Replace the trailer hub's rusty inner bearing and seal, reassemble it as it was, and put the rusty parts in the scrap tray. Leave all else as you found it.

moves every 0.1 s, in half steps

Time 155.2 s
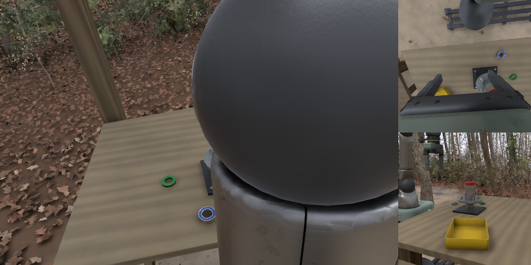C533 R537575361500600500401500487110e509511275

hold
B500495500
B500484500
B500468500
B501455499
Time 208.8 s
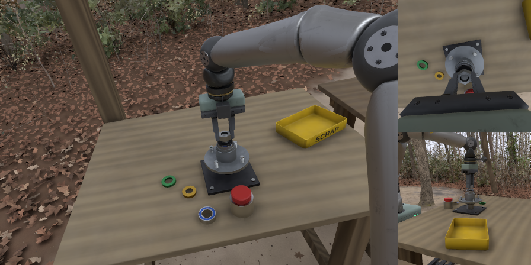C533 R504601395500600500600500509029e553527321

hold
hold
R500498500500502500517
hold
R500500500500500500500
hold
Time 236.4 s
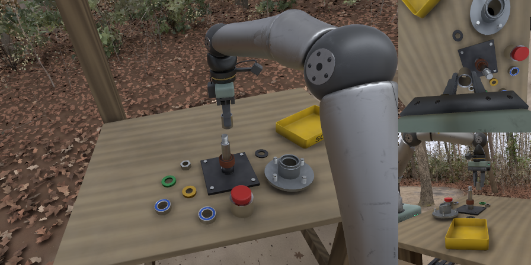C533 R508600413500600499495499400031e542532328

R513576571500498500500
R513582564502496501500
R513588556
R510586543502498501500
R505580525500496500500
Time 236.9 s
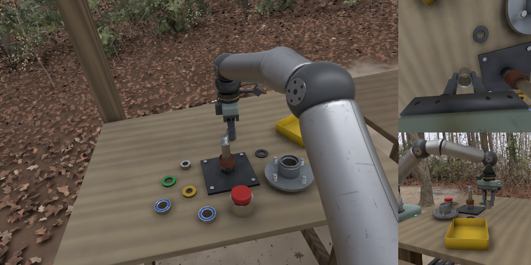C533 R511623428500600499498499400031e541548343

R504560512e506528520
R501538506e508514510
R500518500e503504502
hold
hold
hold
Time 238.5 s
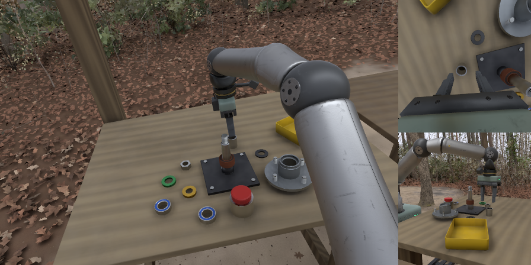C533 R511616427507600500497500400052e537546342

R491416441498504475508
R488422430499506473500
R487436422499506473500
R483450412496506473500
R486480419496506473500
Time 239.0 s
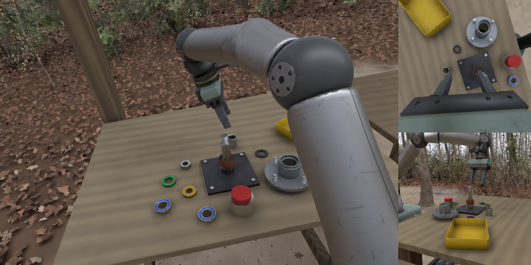C533 R507595408531595498492501400060e530533327

R488516435496504473500
R492554457497504479500
R497584479498504484500
R499596494498502492500
R498596499
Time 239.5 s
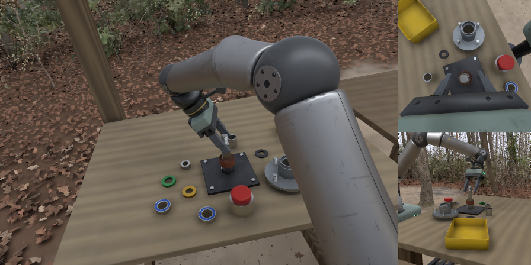C533 R505609395549587494488500401060e524533326

R498574499e499520523
R500546500500500500500
R500522500
hold
hold
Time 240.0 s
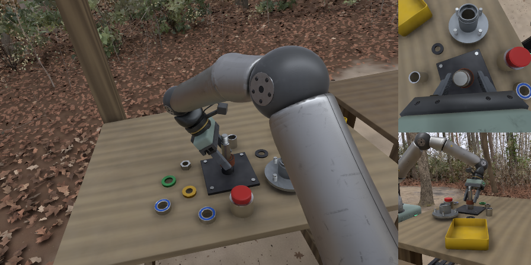C533 R505621395550587494488500401060e524536330

hold
hold
hold
R499500502
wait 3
R502500501500500500467
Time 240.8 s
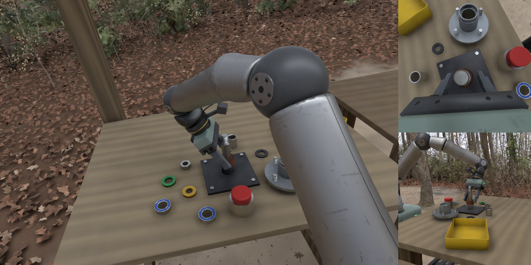C533 R505621395550587494488500401060e524536330

hold
R500500500
hold
R500494500
R497486501
R497474501
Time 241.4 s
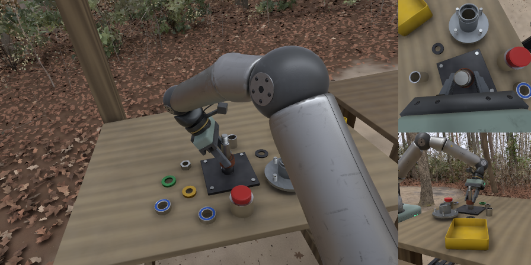C533 R505621395549587494488500401043e524536330

R497464501
R500458500
R500456500
R497434501
R497426501
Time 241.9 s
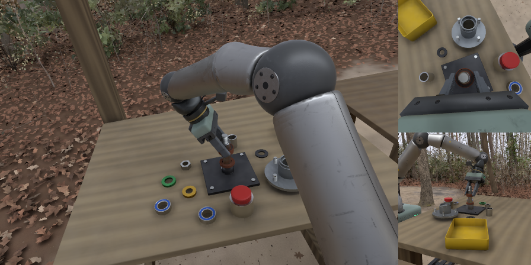C533 R505609395549587494488500401043e525533327

R500428500
R500430500
R507440504498498499500
R525466514498494499500
R549488527500490500500
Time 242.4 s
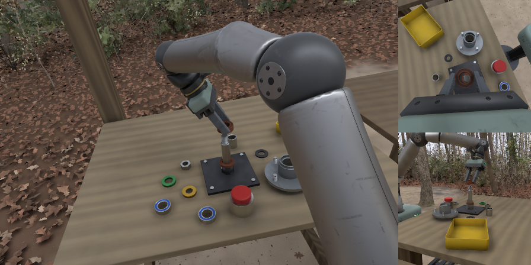C533 R507593397550587495490500401043e526531324

R571500542500490500500
R584512550500490500500
R589522554501490498500
R589524551501490498500
R588526553500488500500
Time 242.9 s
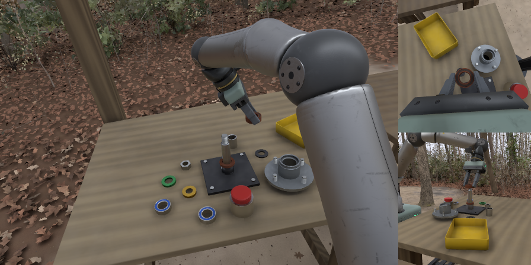C533 R527595408550586499499500400043e534532327

R588526553502488501500
R587528550502490501500
R587530550501490498500
R586530551501490498500
R584530550500490500500
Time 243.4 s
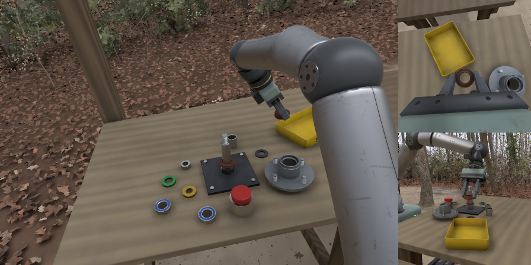C533 R554604424550586505510500400043e543538334

R586532551500488500500
R586532551500488500500e544536531
R584532550501490498500
R586534551503490499500
R583534549502490501500
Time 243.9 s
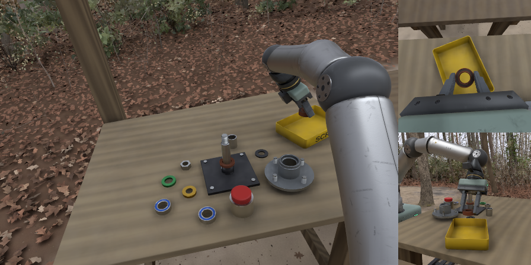C533 R575613437549586509519499402043e554549343

R575530542500490500500
R556524532501488498500
R530512520
R512504508500496500500
R501500503500498500500
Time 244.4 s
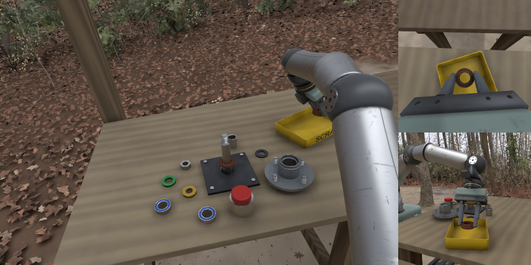C533 R591619446548587514528500404043e560557348

hold
R498498499
R498510499
R500524500
R500540500
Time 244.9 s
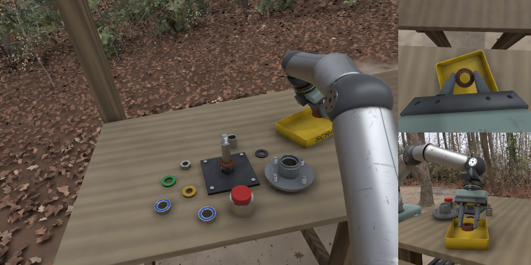C533 R590621446548587514528500404043e560557348

R500552500
R498548499
R500532500
R500512500
R500504500
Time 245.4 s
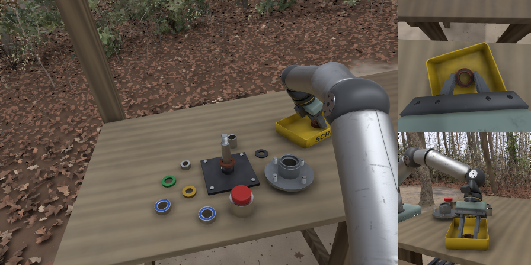C533 R591632446548586514528500404043e560560350

hold
hold
R500500500500500500517
hold
hold
hold
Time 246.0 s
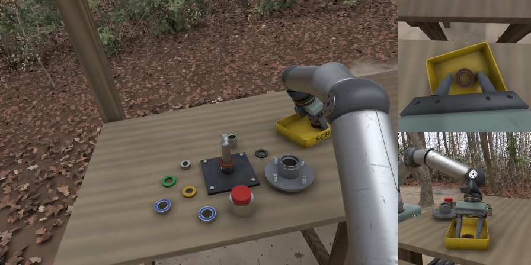C533 R591632446548586514528500404060e560560350

R498490499
R498472499
R487452494500504500500
R467440481500508500500
R444434468500510500500
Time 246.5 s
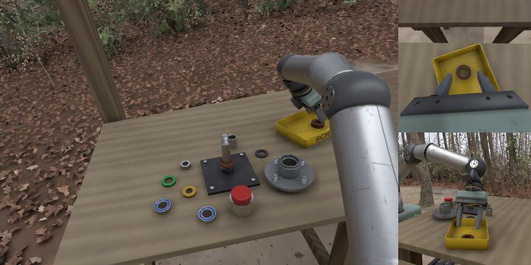C533 R585620443549586512524500403060e558555347

R432434458500510500500
R423440454500510500500
R419444452497510501500
R417448451497510501500
R416450450500510500500e471462467
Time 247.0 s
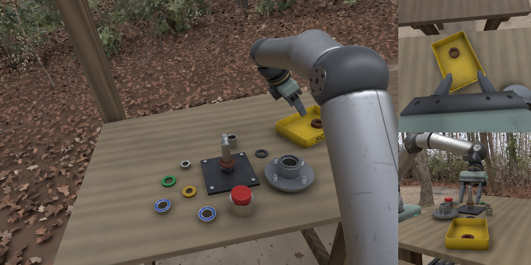C533 R563604430550586507515500401060e548541338

R412452447500512500500
R412458447499512502500
R410462448499510502500
R411466446498510499500
R408472447498510499500
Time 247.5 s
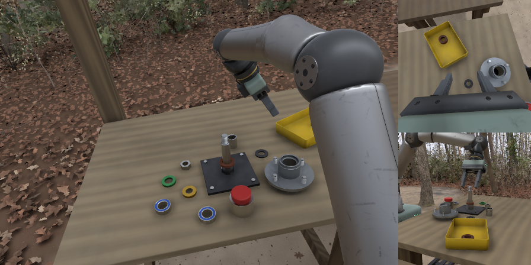C533 R541594417550586503506500400060e539533329

R408478447500510500500
R407486444500512500500
R406498443499512502500
R410518448499510502500
R417542451500510500500
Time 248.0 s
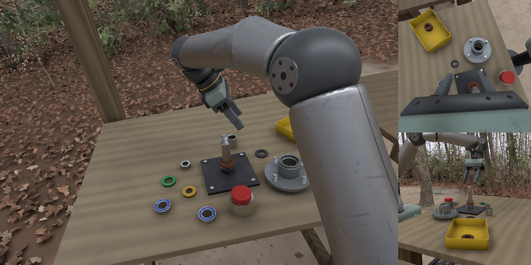C533 R516592401550587498495501400060e529530324

R434568462498510499500
R457590474499510502500
R479600489499508502500
R493600496
R498582499
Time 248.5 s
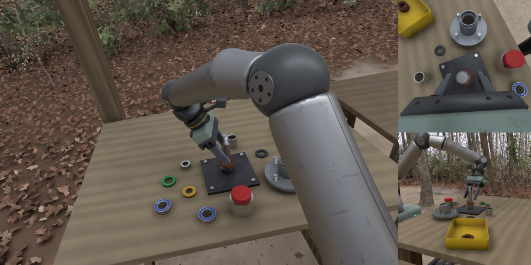C533 R505619395550586494488500401060e524535328

R500550500
R500522500
R500508500
hold
hold
R500500500500500500467
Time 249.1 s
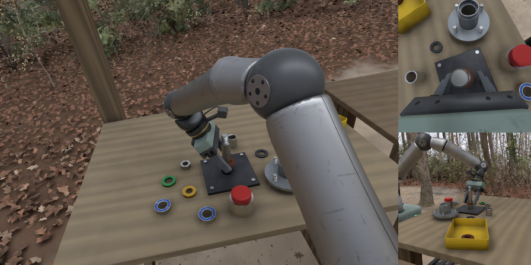C533 R505623395550586494488500401060e523537330

hold
hold
R500500500
R500498500
R497490501
R497480501
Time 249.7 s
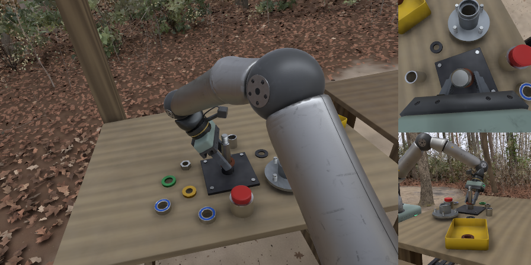C533 R505623395550586494488500401043e523537330

R497466501
R500450500
R500434500
R498424499
R500424500
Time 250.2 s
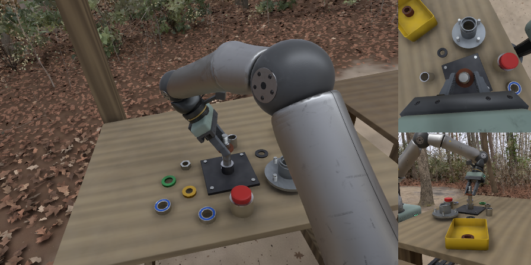C533 R505608395550587494488500401043e524533327

R500422500
R500428500
R505440503
R530468517
R556490532e526504512
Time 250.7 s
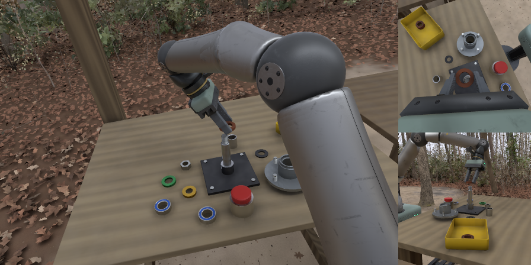C533 R507593397550587494488500401043e525531324

R574510544
R584522550
R586530551
R586532551
R586534551
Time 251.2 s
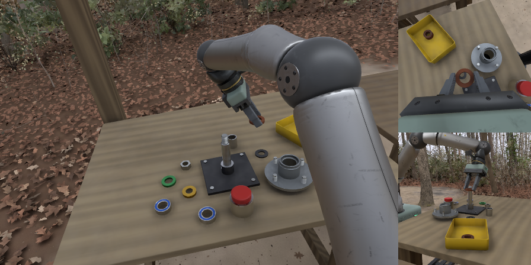C533 R532600412550587494488500401043e534535331

R586536551
R584538550
R584538550
R584540550
R583542549
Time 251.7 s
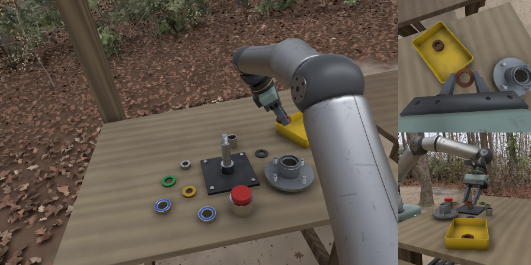C533 R556611426550587493488499401043e542544340

R583542549
R579540547
R561532538
R541522525
R521512511
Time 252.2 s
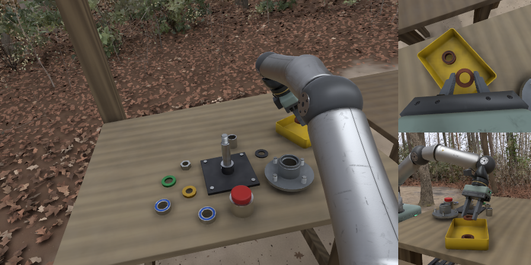C533 R572620435550587494488500401043e549557349

hold
R500498500
hold
R500502500
R498516499
R500532500
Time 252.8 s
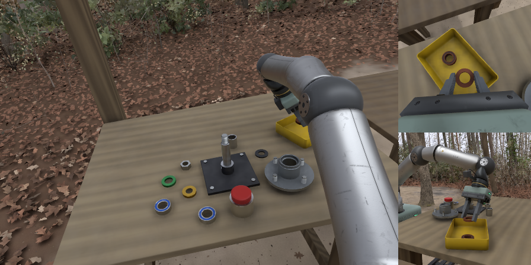C533 R573621436550587494488500401043e549558350

R499544502
R500548500
R500538500
R500522500
hold
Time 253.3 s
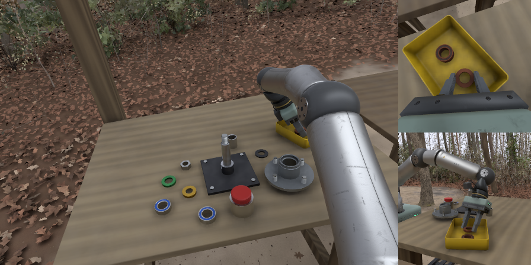C533 R573632436550587494488500401043e549560351

hold
hold
R500500500500500500517
hold
hold
hold
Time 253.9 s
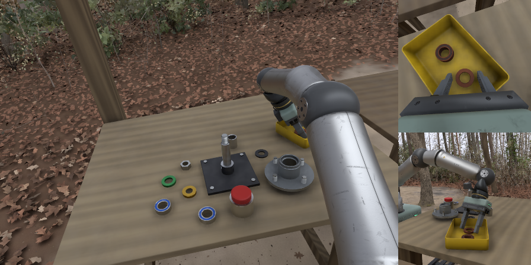C533 R573632436550587494488500401060e549560351

R498488499
R498468499
R484444495
R462426485500498500500
R439422477500496500500e483454472
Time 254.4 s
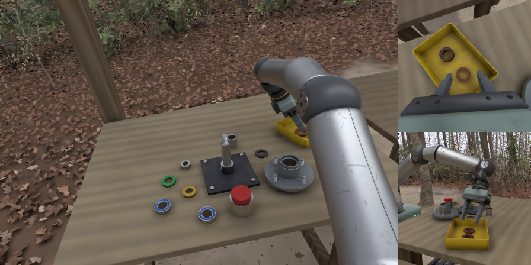C533 R570623435550587494488500401060e547555348

R423428471500496500500
R417440467500496500500
R410446465500496500500
R408452466498496499500
R404458464498496499500
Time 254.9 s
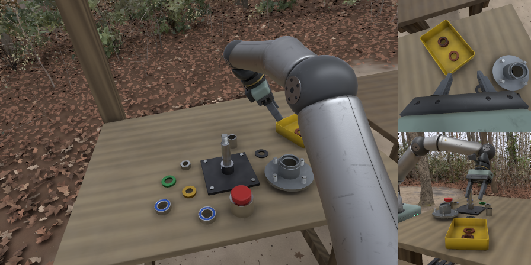C533 R548605426550587497493500400060e538544340

R404464464500496500500
R403468463499496502500
R401474461499496502500
R400476463
R401480461500496500500
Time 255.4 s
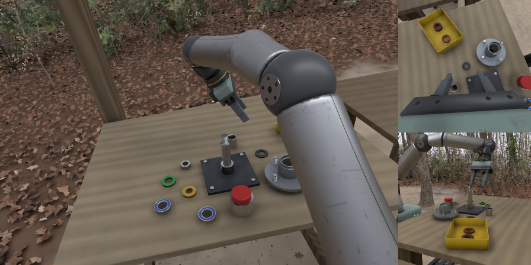C533 R518595415550587499497500400060e527539334

R398488462
R398494459500496500500
R398502462
R401508461500496500500
R400518463
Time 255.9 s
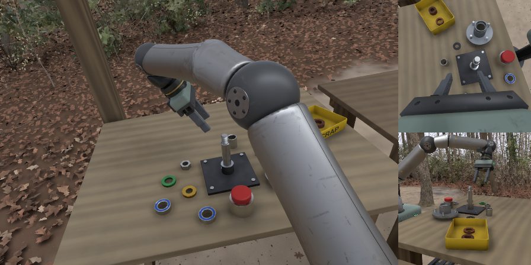C533 R493594405550587500500501400060e514541331

R403528463499496502500
R406544465499496502500
R415556469500496500500
R425572472500496500500
R440588478500496500500e471536512
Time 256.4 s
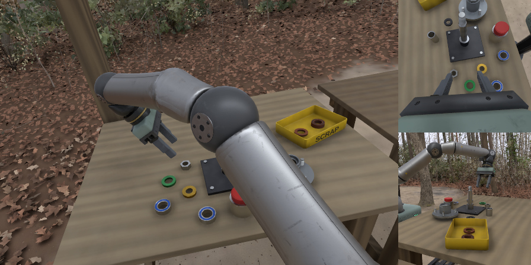C533 R465607395550587502504500400060e501549331

R458598484500496500500
R477590492499496502500
R489568495499496502500
R498542499
R500518500500498500500
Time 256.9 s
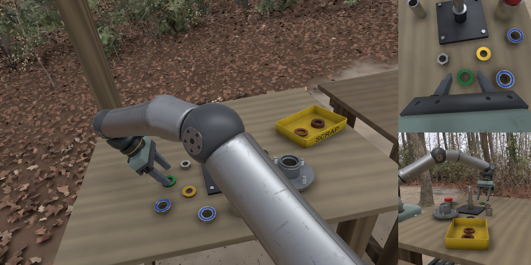C533 R459628392550587504507500400060e497555334

hold
hold
R502508501
R503518499
R503520499
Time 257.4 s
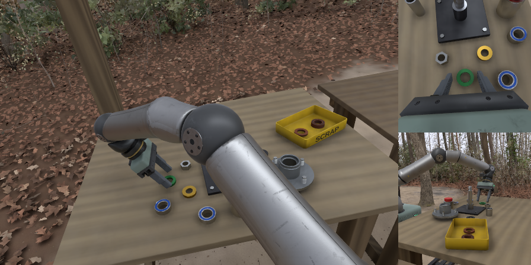C533 R459631392550586504508500400060e497556334

R500514500
R500508500
hold
hold
R500500500500500500467
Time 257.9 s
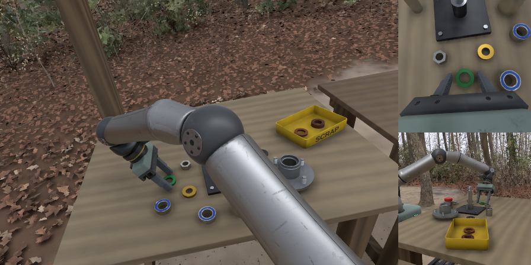C533 R459633392550587504508500400060e497557334

hold
hold
hold
R500496500
R502480501500502500500
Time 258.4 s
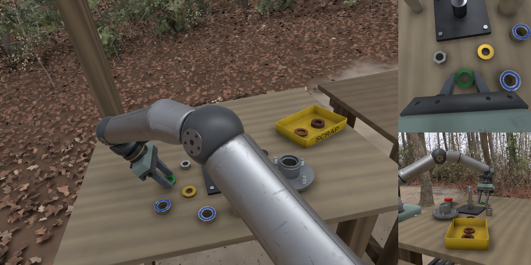C533 R459632392550586504508500400043e497556334

R507458500500504500500
R525434502500506500500
R543416504500506500500
R560414503500508500500
R570422503500508500500
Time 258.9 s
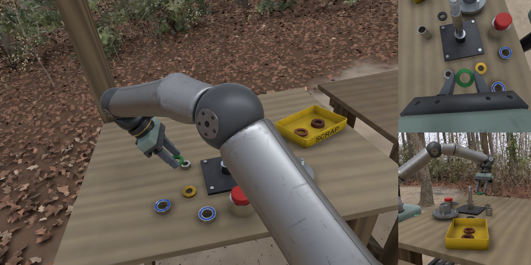C533 R470612393550587501502500400043e504547331

R576428504500508500500
R579432507500508500500
R585438508498508499500
R589444506498508499500
R589456506501508498500
